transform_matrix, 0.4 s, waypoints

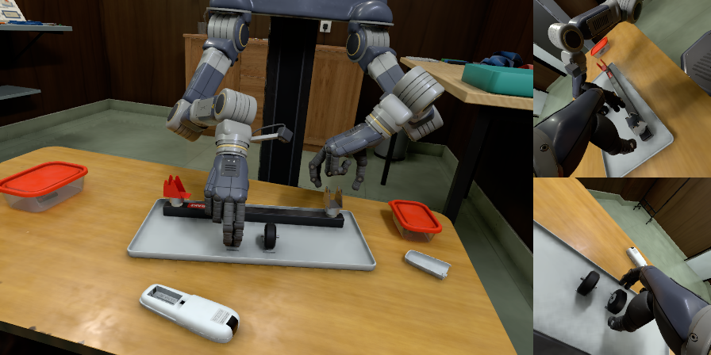R 620 -153 541, 0 -1 -100, 100 -2 0, 64, tips 15 7 125, 24 87 125, 6 86 125, -10 41 66, -21 39 59. L 526 59 609, 0 0 -100, 15 99 0, 64, tips 15 -7 124, 24 -87 126, 7 -86 125, -10 -40 66, -21 -39 60. Base. Camera 1195 -140 901, -91 7 -40, 4 100 8
right matrix: 0.020 1.000 0.003 0.620 1.000 -0.020 -0.007 -0.153 -0.007 0.003 -1.000 0.541; gripper: 0.064; thumb: 0.015 0.007 0.125; index: 0.024 0.087 0.125; middle: 0.006 0.086 0.125; ring: -0.010 0.041 0.066; little: -0.021 0.039 0.059
left matrix: -0.989 0.146 0.003 0.526 0.146 0.989 -0.002 0.059 -0.003 -0.002 -1.000 0.609; gripper: 0.064; thumb: 0.015 -0.007 0.124; index: 0.024 -0.087 0.126; middle: 0.007 -0.086 0.125; ring: -0.010 -0.040 0.066; little: -0.021 -0.039 0.060
base: 0.000 0.000 0.000

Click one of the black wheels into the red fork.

right matrix: 0.029 1.000 -0.001 0.620 1.000 -0.029 0.000 -0.153 0.000 -0.001 -1.000 0.541; gripper: 0.040; thumb: 0.015 0.019 0.125; index: 0.024 0.072 0.125; middle: 0.006 0.072 0.125
left matrix: -0.989 0.145 -0.003 0.527 0.145 0.989 -0.008 0.059 0.002 -0.008 -1.000 0.609; gripper: 0.065; index: 0.024 -0.086 0.126; ring: -0.010 -0.039 0.065; little: -0.022 -0.039 0.059
